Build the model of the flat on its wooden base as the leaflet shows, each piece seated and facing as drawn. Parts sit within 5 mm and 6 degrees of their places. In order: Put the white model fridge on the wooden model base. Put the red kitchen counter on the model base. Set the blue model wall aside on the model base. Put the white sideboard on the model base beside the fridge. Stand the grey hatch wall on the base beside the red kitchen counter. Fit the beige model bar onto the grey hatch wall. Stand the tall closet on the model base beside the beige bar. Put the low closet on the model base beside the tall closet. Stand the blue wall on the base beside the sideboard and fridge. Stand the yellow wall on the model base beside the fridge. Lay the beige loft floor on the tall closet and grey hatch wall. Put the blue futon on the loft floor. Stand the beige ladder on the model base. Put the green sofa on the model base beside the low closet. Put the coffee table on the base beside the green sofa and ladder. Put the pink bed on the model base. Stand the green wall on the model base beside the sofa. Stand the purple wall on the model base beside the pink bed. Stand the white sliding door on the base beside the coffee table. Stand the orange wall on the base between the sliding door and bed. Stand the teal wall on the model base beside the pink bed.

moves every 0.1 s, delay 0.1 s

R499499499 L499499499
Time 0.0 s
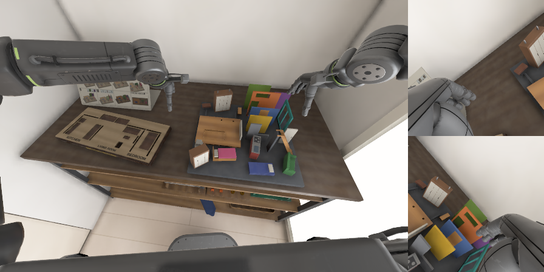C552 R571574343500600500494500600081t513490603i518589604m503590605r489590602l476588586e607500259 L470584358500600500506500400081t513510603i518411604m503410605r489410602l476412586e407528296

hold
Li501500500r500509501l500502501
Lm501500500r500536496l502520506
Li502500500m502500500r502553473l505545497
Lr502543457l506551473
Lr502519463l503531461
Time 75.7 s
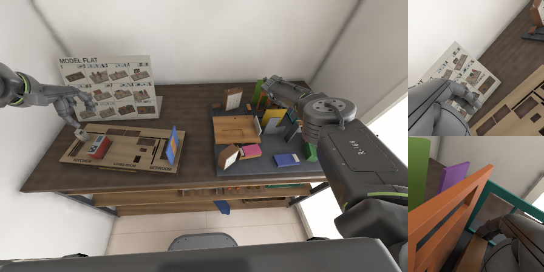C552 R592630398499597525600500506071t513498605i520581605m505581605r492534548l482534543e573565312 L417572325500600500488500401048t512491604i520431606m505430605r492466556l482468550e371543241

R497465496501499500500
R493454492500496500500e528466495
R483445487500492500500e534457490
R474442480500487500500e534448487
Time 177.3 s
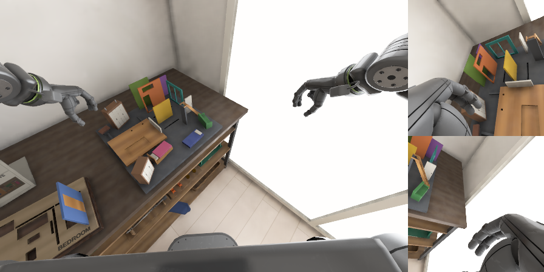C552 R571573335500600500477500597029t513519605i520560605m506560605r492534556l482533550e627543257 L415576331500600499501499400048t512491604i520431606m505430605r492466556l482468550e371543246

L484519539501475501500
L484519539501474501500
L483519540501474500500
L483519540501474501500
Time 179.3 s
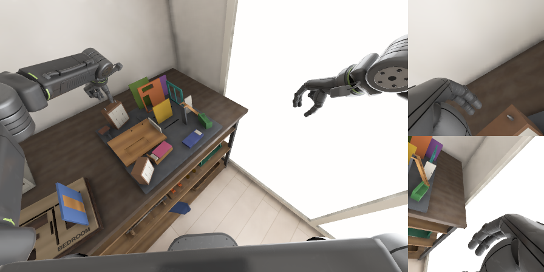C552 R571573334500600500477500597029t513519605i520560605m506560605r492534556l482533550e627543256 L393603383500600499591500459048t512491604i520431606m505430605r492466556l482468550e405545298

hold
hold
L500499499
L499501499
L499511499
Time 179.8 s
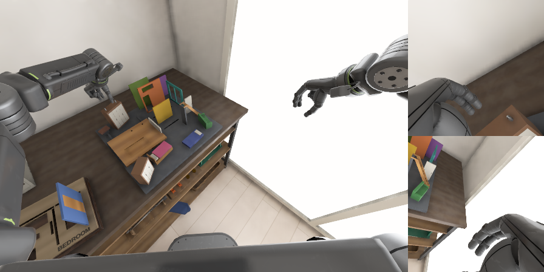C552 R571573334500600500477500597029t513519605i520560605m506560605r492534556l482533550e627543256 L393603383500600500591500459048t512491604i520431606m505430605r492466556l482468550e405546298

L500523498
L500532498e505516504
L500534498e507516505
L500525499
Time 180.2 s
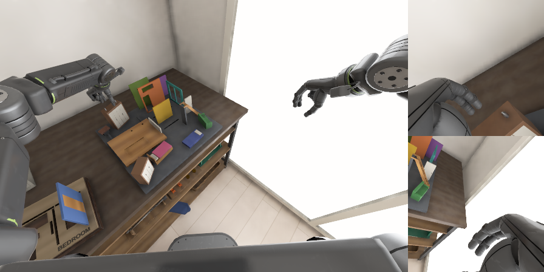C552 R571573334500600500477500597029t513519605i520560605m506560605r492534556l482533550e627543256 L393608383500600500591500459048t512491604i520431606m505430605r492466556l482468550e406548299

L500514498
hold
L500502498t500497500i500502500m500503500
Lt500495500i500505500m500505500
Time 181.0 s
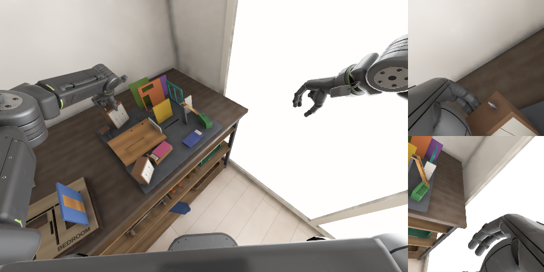C552 R571573334500600500477500597029t513519605i520560605m506560605r492534556l482533550e627543256 L393615383500600500591500459037t513486605i520436606m505436605r492466556l482468550e407551299

Lt500501500i500506500m500502500
Lt500494499i499503499m500502499r500500499
Lt501486497i499505498m500504498r500500497l501499498
Lt502479496i499507498m500507498
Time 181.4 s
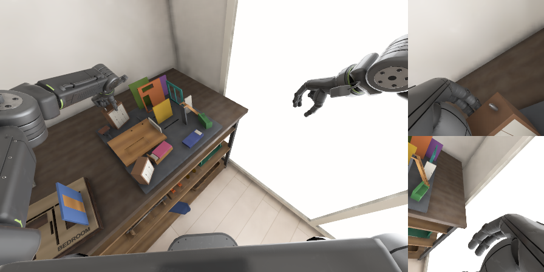C552 R571573334500600500477500597029t513519605i520560605m506560605r492534556l482533550e627543256 L393615383500600500591500459034t513486605i520440606m505439605r492466555l482468550e407551299

Lt502482496i499508498l501500498
Lt502482496i499510498m500509498r500500498l500500498
Lr500500498l500500498
Lr500500498l500500498
hold
Lr500500498l500500498
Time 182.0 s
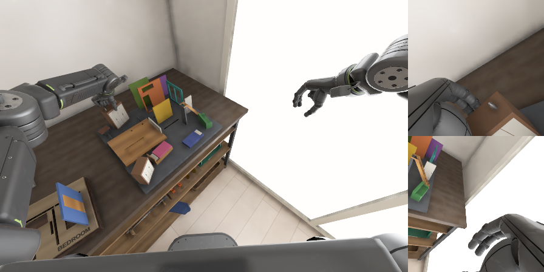C552 R571573334500600500477500597029t513519605i520560605m506560605r492534556l482533550e627543256 L393615383500600500591500459031t513483604i520439605m505439605r492466551l482467546e407551299

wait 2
Lt501482496r500499498l500499499
L500499499
L501499500
hold
Lr499499499l500499499
hold
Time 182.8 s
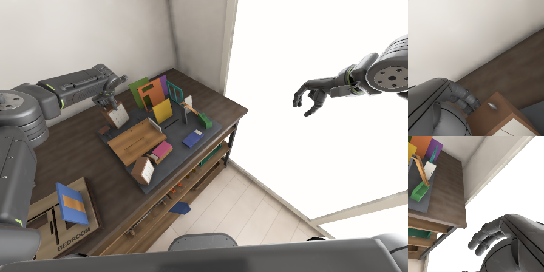C552 R571573334500600500477500597029t513519605i520560605m506560605r492534556l482533550e627543256 L394615383500600500591500459031t512483604i520440605m505439605r492465548l482466544e407551300

hold
L500490499
L499480498500501500500
L498469498500505500500
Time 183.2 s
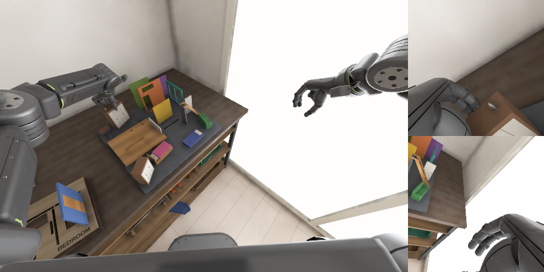C552 R571573334500600500477500597029t513519605i520560605m506560605r492534556l482533550e627543256 L394614383500600500591500459031t512483604i520440605m505439605r491465547l482465543e407551299

L497463497501510501500
L495462498501516501500
L493465497501520502500
L492468497501523502500e479484483
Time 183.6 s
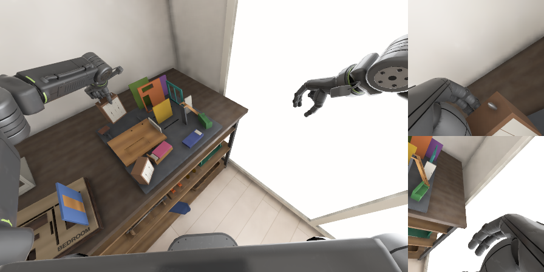C552 R571573334500600500477500597029t513519605i520560605m506560605r492534556l482533550e627543256 L393604383499600500586501450031t512483604i520440605m505439605r491465547l482465543e403546297

L491470497501524502500e480484482
L491471497501525502500
L491471497501525502500
L491471497501526502500
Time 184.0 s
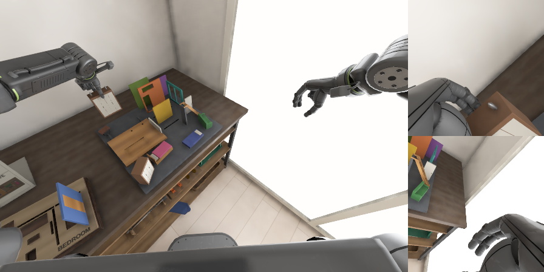C552 R571573334500600500477500597029t513519605i520560605m506560605r492534556l482533550e627543256 L390595383497600501571503429031t512483604i520440605m505439605r491465547l482465543e396541291

L491471497502526502500
L492471497502526502500
L492471497502525502500
L491471497502525501500
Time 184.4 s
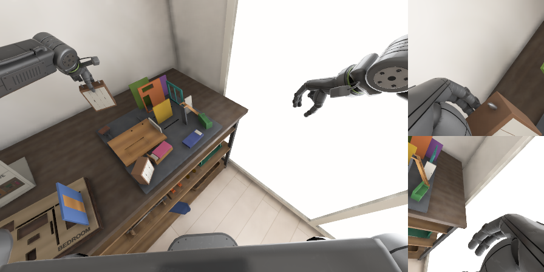C552 R571573334500600500477500597029t513519605i520560605m506560605r492534556l482533550e627543256 L387586382495600504548506413031t512483604i520440605m505439605r491465547l482465543e391539285

L491471497502525501500
L491471498502525501500
L491471497502525502500
L492471497503525502500
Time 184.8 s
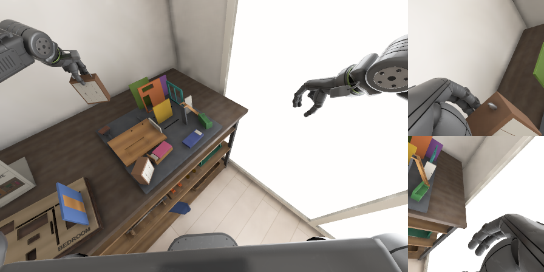C552 R571573334500600500477500597029t513519605i520560605m506560605r492534556l482533550e627543256 L385578382495600507523507403031t512483604i520440605m506439605r491465547l482465543e388538281

L492472497503525501500t503482495i499509498m499509497r500499500
L492475497502522501500
L494480497502518501500
L496487498501512501500
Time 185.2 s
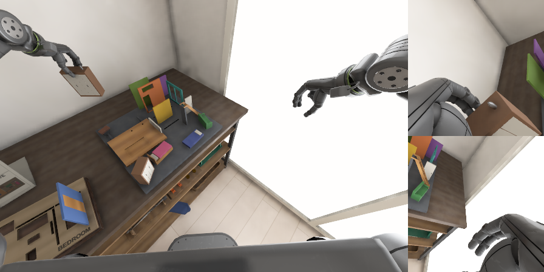C552 R571573334500600500477500597029t513519605i520560605m506560605r492534556l482533550e627543256 L382569382496599510498510401031t514483604i520439605m505439605r491464547l482465543e387538280

hold
hold
Lt500482496
L501498499
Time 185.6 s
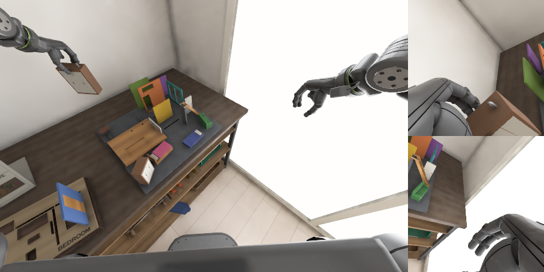C552 R571573334500600500477500597029t513519605i520560605m506560605r492534556l482533550e627543256 L381567381496599511490510401031t514483604i520439605m505440605r491464547l482465543e387538281

hold
hold
B499499505
B498497516
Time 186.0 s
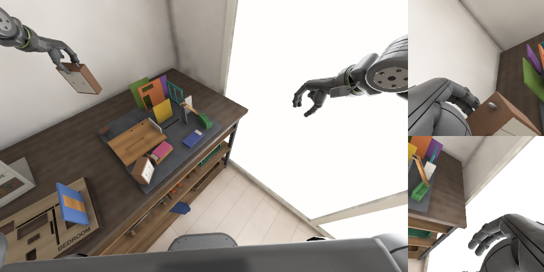C552 R571573334500600500477500597029t513519605i520560605m506560605r492534556l482533550e627543256 L382567382496599511490510401031t513483604i520440605m505439605r491464547l482465543e387538281

B496495529
B495493540
B493491550
B492489560
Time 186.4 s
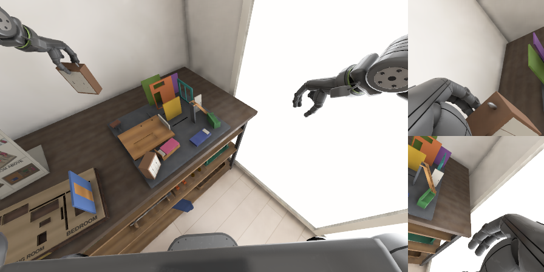C552 R571573334500600500477500597029t513519605i520560605m506560605r492534556l482533550e627543254 L382567381496599511490510401031t513483604i520440605m505439605r491464547l482465543e388538283

B491488568
B491487573
B490486577
B490485579
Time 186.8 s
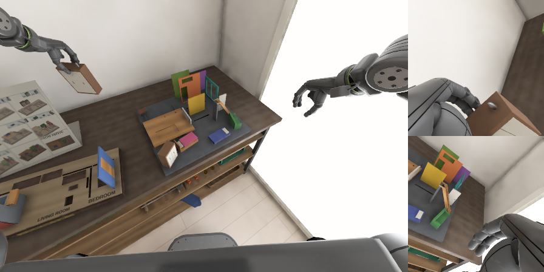C552 R571573334500600500477500597029t513519605i520560605m506560605r492534556l482533550e627543253 L382567382496599511490510401031t513483604i520440605m505439605r491464547l482465543e388538284

B490485579
B490486578
B490487574
B491487569
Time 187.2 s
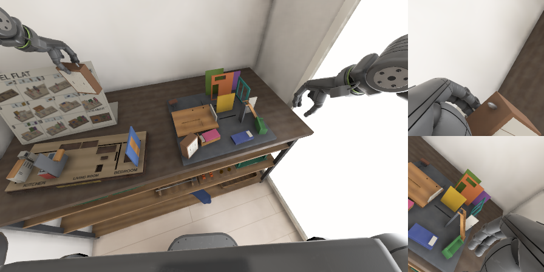C552 R571573334500600500477500597029t513519605i520560605m506560605r492534556l482533550e627543253 L381567382496599511490510401031t513483604i520440605m505439605r491464547l482465543e388538284

B492489561
B493491552
B495493542
B496494532
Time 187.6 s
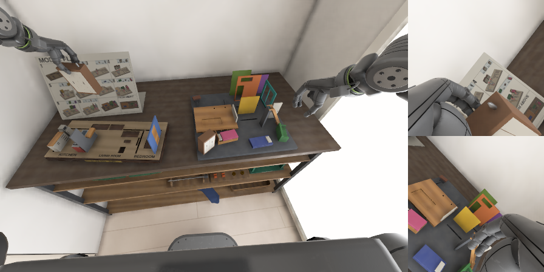C552 R571573334500600500477500597029t513519605i520560605m506560605r492534556l482533550e627543255 L382567382496599511490510401031t513483604i520440605m505439605r491464547l482465543e388538283

B497496520
hold
hold
hold
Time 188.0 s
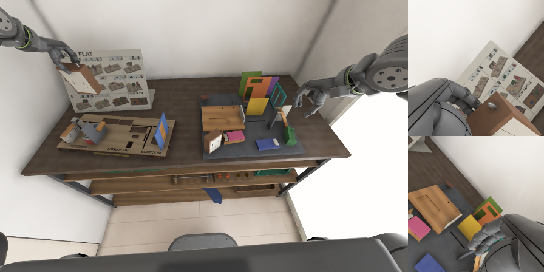C552 R571573334500600500477500597029t513519605i520560605m506560605r492534556l482533550e627543257 L382567382496599511490510401031t513483604i520440605m505439605r491464547l482465543e387538281

hold
hold
hold
L498509496500500501500
L496521494500501502500
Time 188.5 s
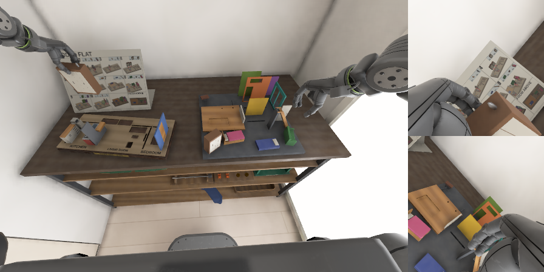C552 R571573334500600500477500597029t513519605i520560605m506560605r492534556l482533550e627543256 L382567382496599511490510401031t513483604i520440605m505439605r491464547l482465543e387538281

L495534494
L496541495t500482495
L499544497
L500546498
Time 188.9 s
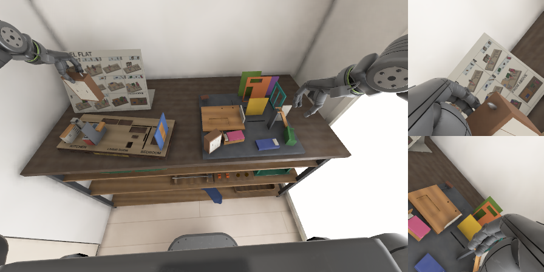C552 R571573334500600500477500597029t513519605i520560605m506560605r492534556l482533550e627543256 L380578380495599511489510401031t512483604i520440605m505439605r491464547l482465543e385541279

L501546498
L500547498e500517500
L500546498e501517502
L500546498e502515503
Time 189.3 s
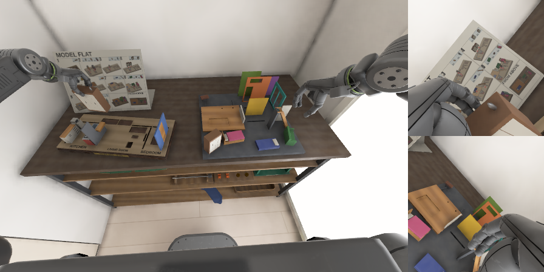C552 R571573334500600500477500597029t513519605i520560605m506560605r492534556l482533550e627543256 L380592380494599511489510401031t512483604i520440605m505439605r491464547l482465543e384548278

L501544498
L501540498
L501528499
hold
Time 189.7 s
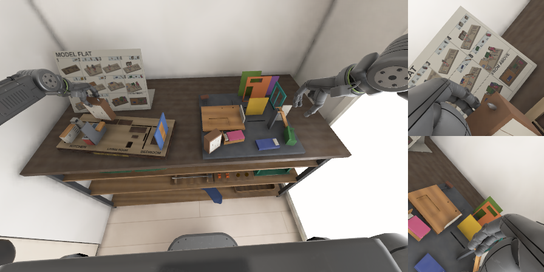C552 R571573334500600500477500597029t513519605i520560605m506560605r492534556l482533550e627543256 L380606380495599510489510401031t512483604i520440605m505439605r491464547l482465543e385552279

hold
L500500498
hold
hold
hold
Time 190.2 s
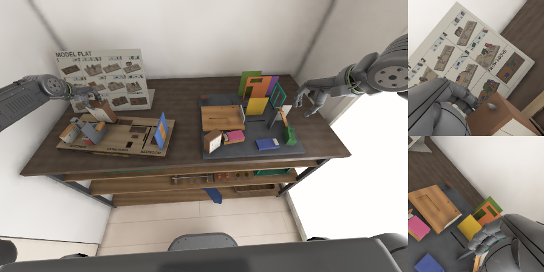C552 R571573334500600500477500597029t513519605i520560605m506560605r492534556l482533550e627543256 L380608380495599511489510401031t512483604i520440605m505439605r491464547l482465543e385554279

hold
L501501499501498500500
L501503500502496500500
L501505500
L500505500
L500505499
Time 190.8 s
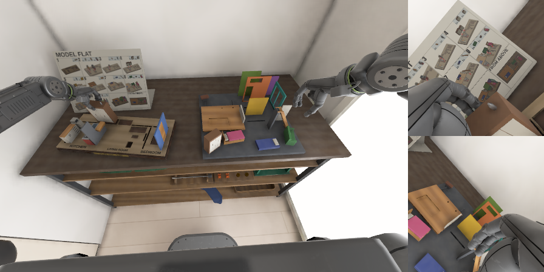C552 R571573334500600500477500597029t513519605i520560605m506560605r492534556l482533550e627543256 L380609380494599512492511401031t512483604i520440605m505439605r491464547l482465543e385554279

L500505499
L502503498499500500500t502482496
L502502498498500499500
L500503503493499498500
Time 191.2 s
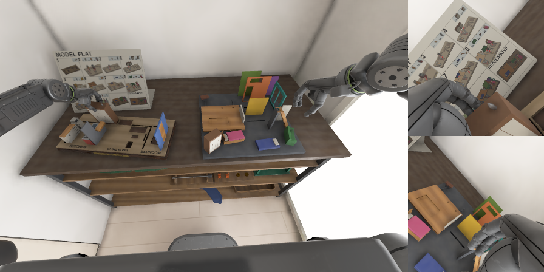C552 R571573334500600500477500597029t513519605i520560605m506560605r492534556l482533550e627543256 L380611381494599512493511401031t512483604i520440605m505439605r491464547l482465543e385555280

L497505509490499497500
L498505509491500497500
L500503506494500498500
hold
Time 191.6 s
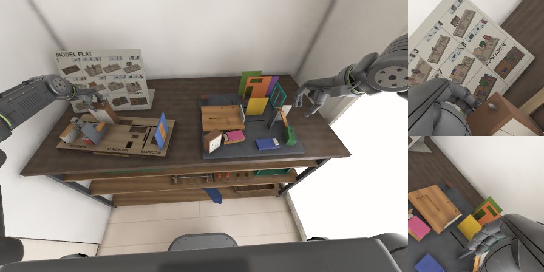C552 R571573334500600500477500597029t513519605i520560605m506560605r492534556l482533550e627543256 L380613383497600503493503400031t512483604i520440605m505439605r491464547l482465543e391556286

hold
hold
hold
L500500499t502486497i499507499m500507498
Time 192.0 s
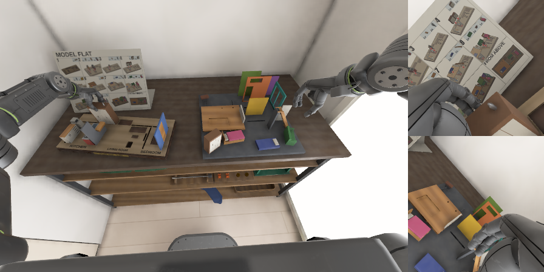C552 R571573334500600500477500597029t513519605i520560605m506560605r492534556l482533550e627543256 L380613383498600501493501400031t512483604i520440605m505439605r491464547l482465543e392556287

Lt501495500i500502500m500502500
Lt500501500i500499500m500499500
Lt500501500i500499500m500499500
Lt500502500i500498500m500498500
Lt500502500i500498500m500498500
Lt500505500i500494500m500495500r500501501l500500501
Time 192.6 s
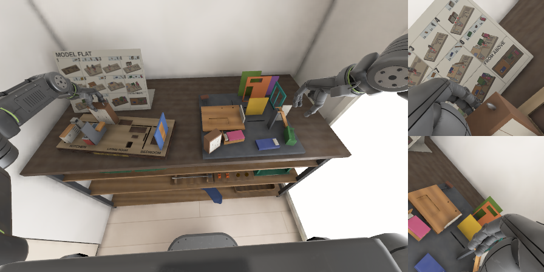C552 R571573334500600500477500597029t513519605i520560605m506560605r492534556l482533550e627543256 L380613383498600501493501400036t512486604i520437606m505437605r491464547l482465543e392557287

Lm500495500r500500503
Lt501503500r500501504l500502504
Ll500501503
L500498499r500502504l501501505
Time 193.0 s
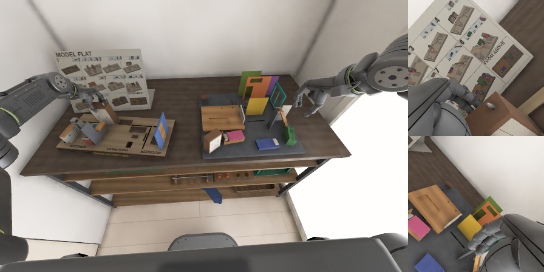C552 R571573334500600500477500597029t513519605i520560605m506560605r492534556l482533550e627543256 L380613383498600501493501400045t512490604i520432606m505432605r491465550l481466545e392557287

L500491499r500501504
L501482498r500501503l501501502
L503468497r500500502l500500501
L507458495500498500500t500501500i500499500m500499500l500500501
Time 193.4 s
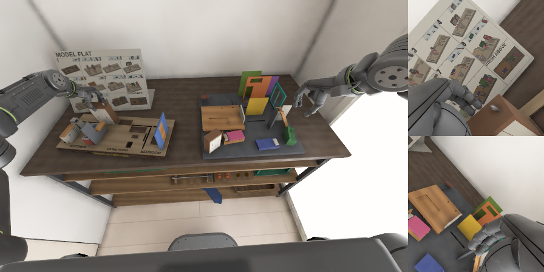C552 R571573334500600500477500597029t513519605i520560605m506560605r492534556l482533550e627543256 L380610383497600501493501400046t513490604i520432605m505432605r492466555l482467549e392556287

L521457489500495500500l500500501
L538464481500491500500i500499500e482469479
L552476473500487499500e481473475
L560488469500485499500e486477480
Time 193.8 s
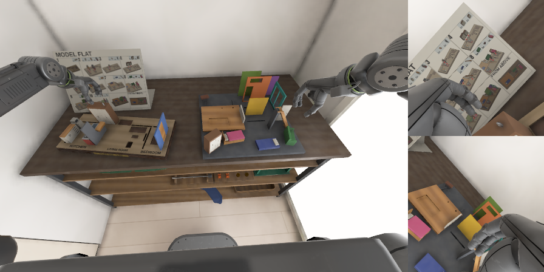C552 R571573334500600500477500597029t513519605i520560605m506560605r492534556l482533550e627543256 L387598380497600501499501400047t512491604i520431605m505431605r492466555l482467550e388549283

L564496467500484499500e491485486
L566500467500484499500
L566501467500483499500
L566502468500483499500
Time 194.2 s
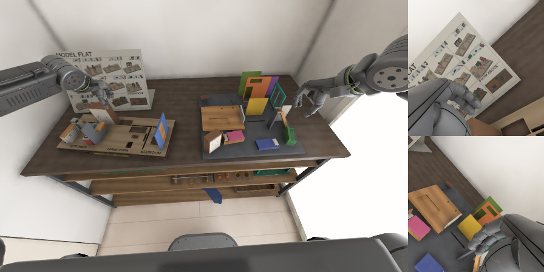C552 R571573334500600500477500597029t513519605i520560605m506560605r492534556l482533550e627543257 L406597370497600501516501401047t512491604i520431605m505431605r492466555l482467550e384543277

L566501468499483499500
L566501468499484499500e516494520
L566502467499484499500e521488524
L566502467500484499500e530477529
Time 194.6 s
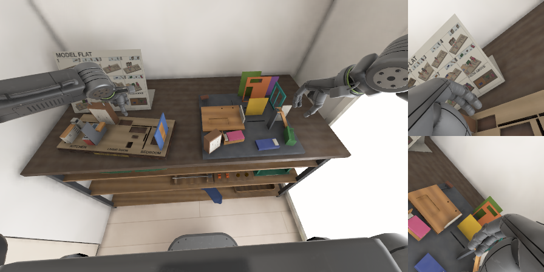C552 R571573334500600500477500597029t513519605i520560605m506560605r492534556l482533550e627543257 L426597361498600500533501406047t512491604i520431605m505431605r492466555l482467550e386541280

L566502467500483499500e538467532
L565502467500483499500e550459535
L565502467499483500500e558455534
L564502467499483500500e568454532
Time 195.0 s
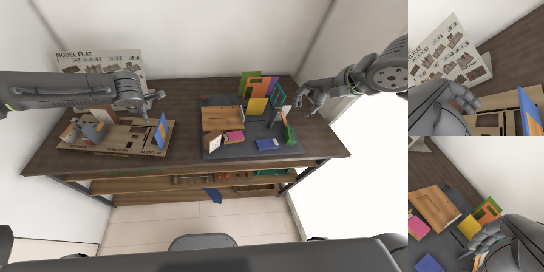C552 R571573334500600500477500597029t513519605i520560605m506560605r492534556l482533550e627543257 L446598351499600501549501413047t512491604i520431605m505431605r492466555l482467550e395533288

L564502467499483500500e577455528
L564502467499483500500e584457522
L564502467499483500500e590460515
L564502467499483500500e593464506
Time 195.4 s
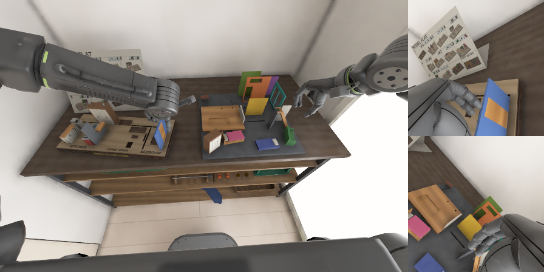C552 R571573334500600500477500597029t513519605i520560605m506560605r492534556l482533550e627543256 L466599342500600500564500423047t512491604i520431605m505431605r492466555l482467550e417519298

L563502468500484500500e591472500
L560502469500484500500
L552501472500486499500e556503503
L542502477499489499500e540509504
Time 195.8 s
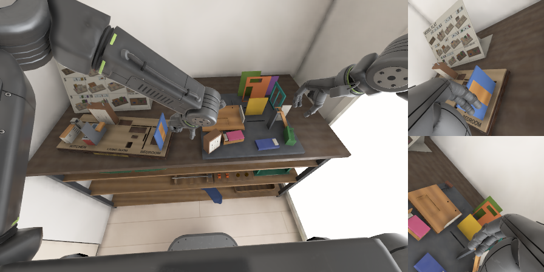C552 R571573334500600500477500597029t513519605i520560605m506560605r492534556l482533550e626543257 L485599333499600500576501435047t512491604i520431605m505431605r492466555l482467550e444510299

L527501484499493499500
hold
hold
hold
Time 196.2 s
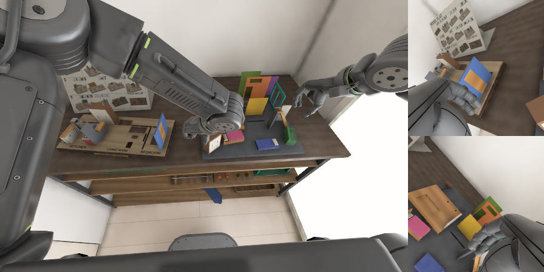C552 R571573334500600500477500597029t513519605i520560605m506560605r492534556l482533550e626543257 L494600328500600500581500442047t512491604i520431605m505431605r492466555l482467550e454512300

L500500498
hold
B501500499
B506504490
B514511473
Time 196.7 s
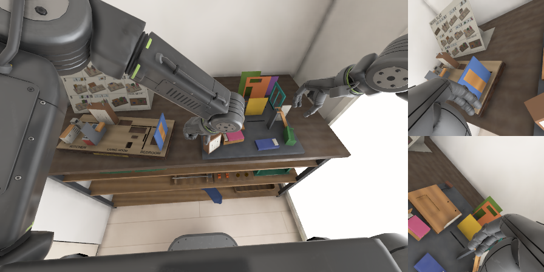C552 R571573334500600500477500597029t513519605i520560605m506560605r492534556l482533550e626543257 L495600328500600500581500442047t512491604i520431605m505431605r492466555l482467550e454512300

L498500501 B524519455
B530523444
B533524441
B530522445
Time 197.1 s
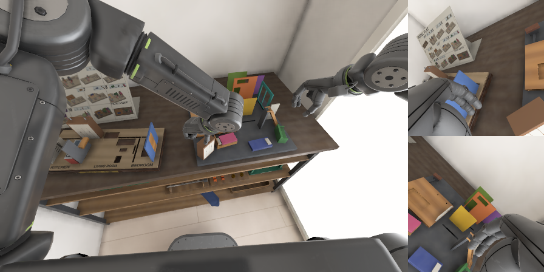C552 R571573335500600500477500597029t513519605i520560605m506560605r492534556l482533550e627543259 L495600328500600499581499442047t512491604i520431605m505431605r492466555l482467550e454512298

B523517457
B513510475
hold
hold
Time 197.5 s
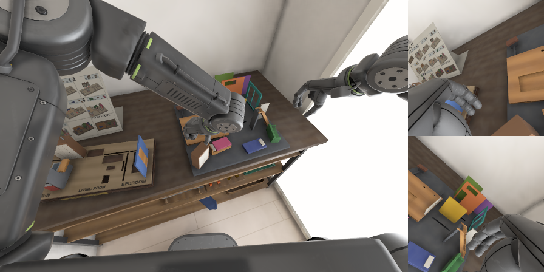C552 R571573334500600500477500597029t513519605i520560605m506560605r492534556l482533550e627543255 L495600327500600499581499442047t512491604i520431605m505431605r492466555l482467550e455512299

hold
hold
hold
hold
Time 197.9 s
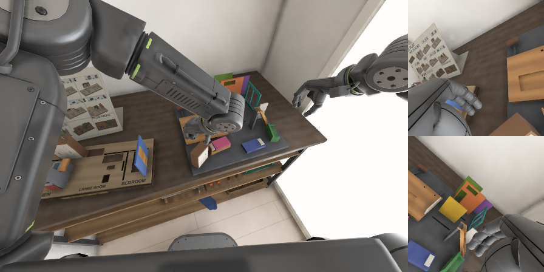C552 R571573334500600500477500597029t513519605i520560605m506560605r492534556l482533550e626543257 L495600328500600500581500442047t512491604i520431605m505431605r492466555l482467550e454512300

hold
hold
hold
hold
